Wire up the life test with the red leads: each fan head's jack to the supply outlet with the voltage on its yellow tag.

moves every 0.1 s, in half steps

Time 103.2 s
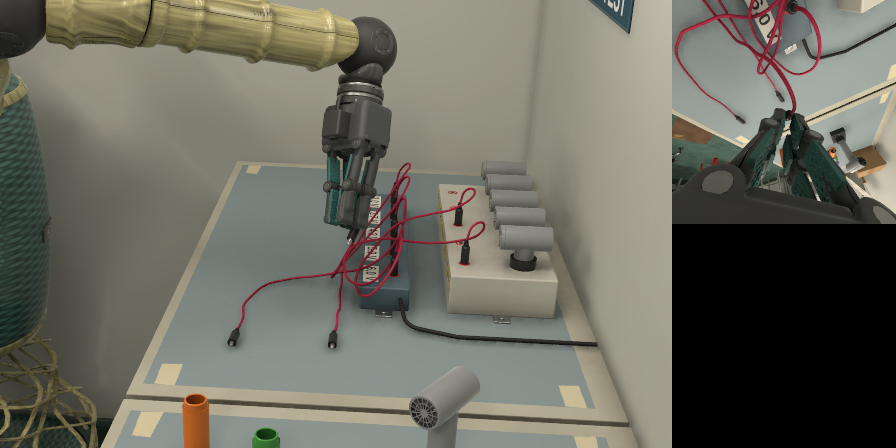C522 R508617553493586449567466434010e406550529

R533478549522522477500e506500505
R533482549522522477500e506502505
R534484552522522477500e508502503
R535484550522524477500e508502503
R538484550522524477500
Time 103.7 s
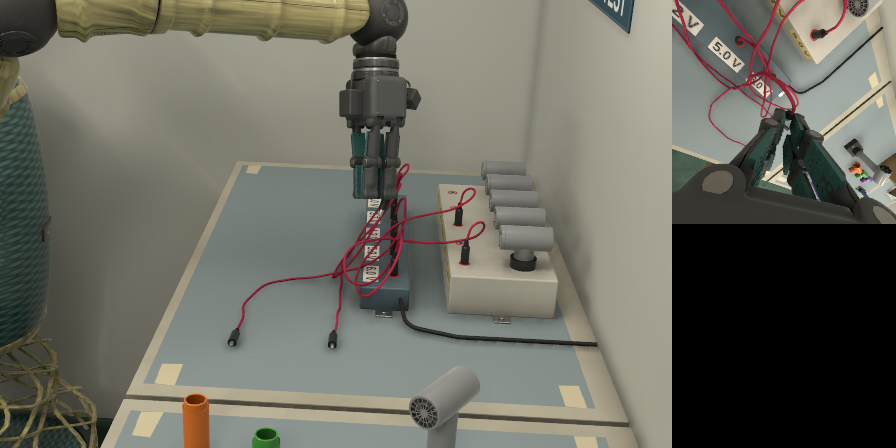C522 R517613565502594466546469417010e408550531

R538488550522522477500
R539488551523522475500
R542490551523522475500
R544494548521522475500e509506502
R547498547521522475500e512508501
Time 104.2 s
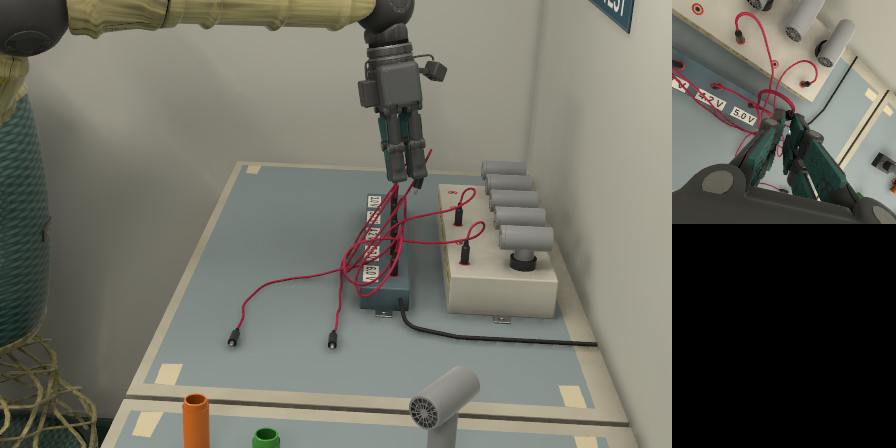C522 R529610580520597484519480404010e411550533

R550502544523522475500
R553506539523522475500
R555514533521522475500
R549518521518520479500
R536518512516516482500e507514490
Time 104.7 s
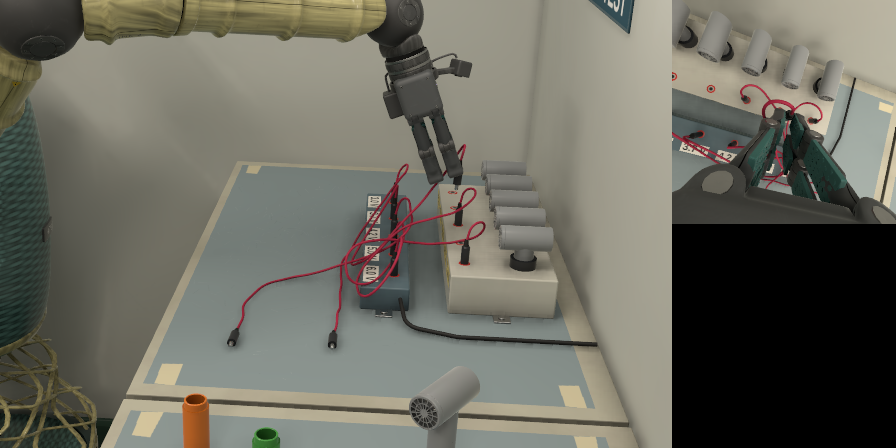C522 R543613588538593496496497400010e415552535

R520512503
R510508500504502495500
hold
hold
hold
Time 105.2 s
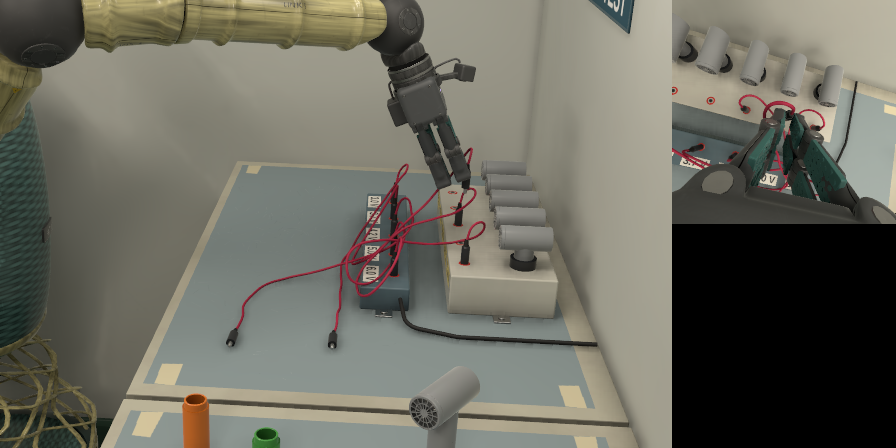C522 R545614588541591498494500400010e415553534

hold
hold
R502532501499498502500
R500562503
R502576501e515516493
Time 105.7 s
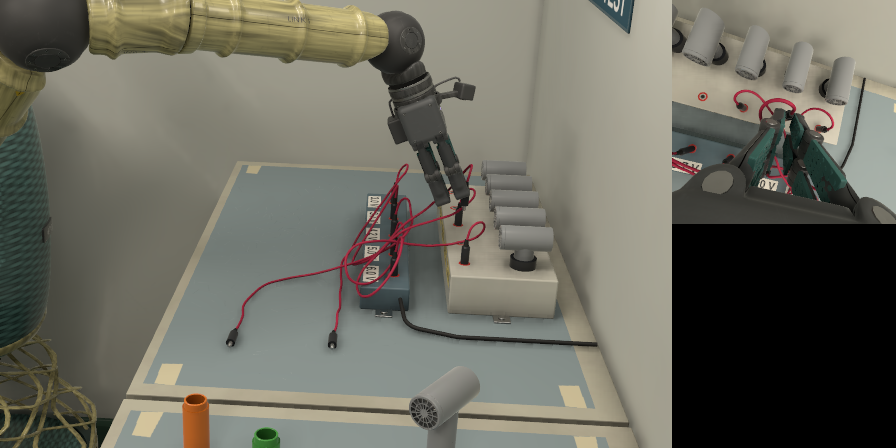C522 R546623589540592498495500400010e417555534

R502564501e514516491
R499548502e512512494
R499536502e507508498
R499526502e506508499
R500520500
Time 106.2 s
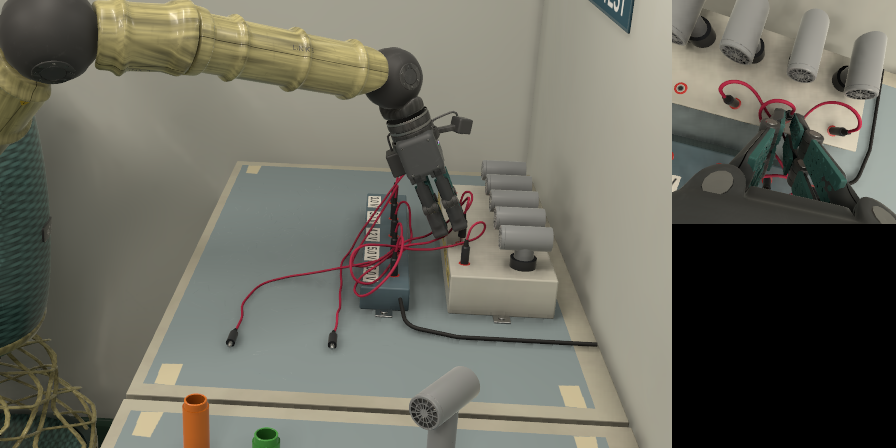C522 R546634589540592498495500400010e419558532

R500520500
R499522502
R500530500
R500534500
R500530500
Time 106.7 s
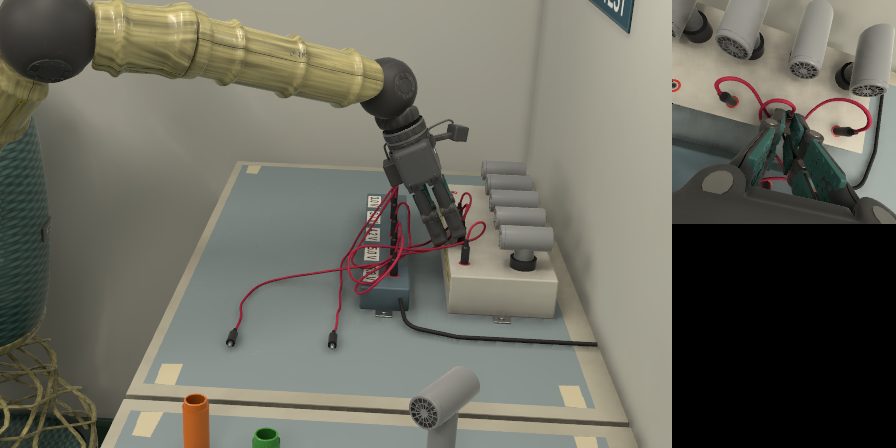C522 R545637589543590498495500400010e419558532

R502526501
R502514501
R503502500
R502500501e508508499
R502500501
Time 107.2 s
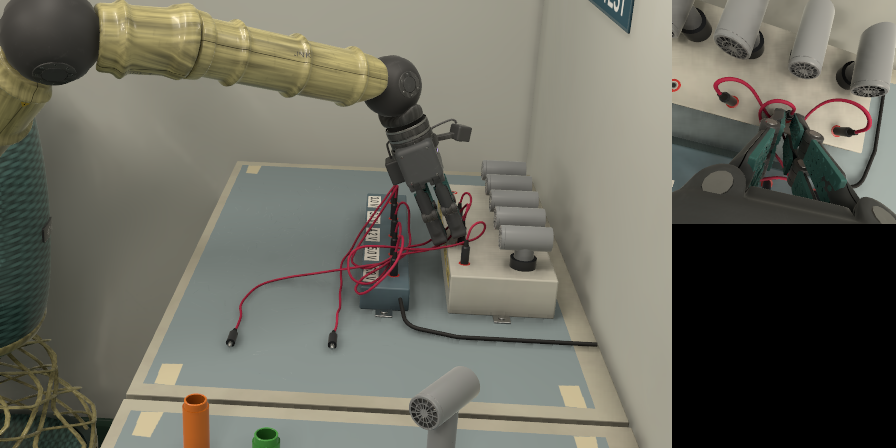C522 R545636589540592498495500400010e420558533

hold
hold
R502500501500500500521
hold
hold
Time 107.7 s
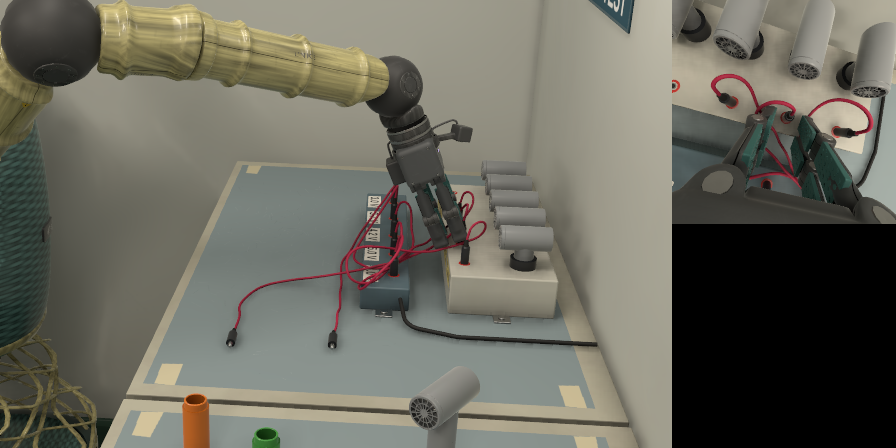C522 R546637589540592498495500400031e420558532

hold
R494492501498496503500
R488478499491492508500
R481464496485486514500
R473452493480480520500
